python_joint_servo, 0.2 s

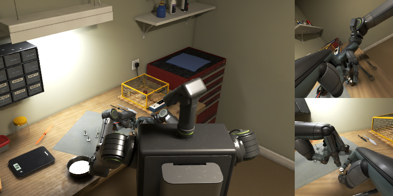R joints 58 -8 32 53 -57 -11, 757 173 882, -35 60 -72, 87 50 0, 8, tips 18 38 147, 19 76 149, 8 52 82, -12 48 73, -25 48 66. L joints 32 17 88 51 -70 -27, 752 183 931, 19 -29 -94, -72 61 -33, 0, tips 25 -53 96, 21 -56 148, 7 -52 88, -12 -48 79, -26 -46 71. Torso joints 778. Camera -845 220 2075, 86 -7 -50, -5 -100 4
right.servo_j([1.012, -0.142, 0.558, 0.925, -0.990, -0.193])
right.gripper.move(0.008)
right.move_thumb(0.018, 0.038, 0.147)
right.move_index(0.019, 0.076, 0.149)
right.move_middle(0.008, 0.052, 0.082)
right.move_ring(-0.012, 0.048, 0.073)
right.move_little(-0.025, 0.048, 0.066)
left.servo_j([0.564, 0.297, 1.528, 0.889, -1.229, -0.478])
left.gripper.move(0.000)
left.move_thumb(0.025, -0.053, 0.096)
left.move_index(0.021, -0.056, 0.148)
left.move_middle(0.007, -0.052, 0.088)
left.move_ring(-0.012, -0.048, 0.079)
left.move_little(-0.026, -0.046, 0.071)
torso.move(0.778)

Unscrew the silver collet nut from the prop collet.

right.servo_j([1.016, -0.142, 0.542, 0.932, -0.981, -0.204])
right.gripper.move(0.000)
right.move_thumb(0.018, 0.044, 0.146)
right.move_index(0.019, 0.070, 0.148)
right.move_middle(0.008, 0.052, 0.078)
right.move_ring(-0.012, 0.049, 0.070)
right.move_little(-0.025, 0.048, 0.063)
left.move_thumb(0.025, -0.052, 0.095)
left.move_index(0.021, -0.057, 0.148)
